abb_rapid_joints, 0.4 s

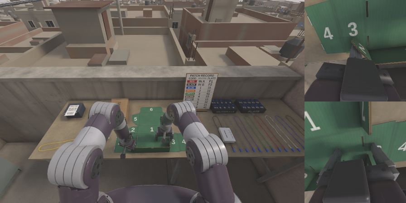R joints -13 55 26 73 0 26 12, 491 -90 15, 1 0 -100, 1 -100 0, 94. L joints -8 31 50 88 -30 3 19, 416 146 29, 14 1 -99, -32 -95 -5, 0. Torso joints 780. Base. Camera 22 -1 841, 72 -1 -69, -1 -100 0
T_ROB_R: MoveAbsJ [-12.9,54.7,26.2,73.2,-0.1,25.6,12.4], vmax, fine, tool0;
T_ROB_R: g_MoveTo 93.7;
T_ROB_L: MoveAbsJ [-7.9,31.0,50.3,88.0,-29.6,3.0,18.6], vmax, fine, tool0;
T_ROB_L: g_MoveTo 0.0;
Set_torso [780.1];
Set_base [0.0,0.0,0.0];

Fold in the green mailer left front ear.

T_ROB_R: MoveAbsJ [-12.9,54.9,26.2,73.0,0.5,25.4,11.8], vmax, fine, tool0;
T_ROB_R: g_MoveTo 94.0;
T_ROB_L: MoveAbsJ [-12.8,49.8,21.6,91.5,-1.8,19.9,6.5], vmax, fine, tool0;
T_ROB_L: g_MoveTo 0.3;
Set_torso [772.5];
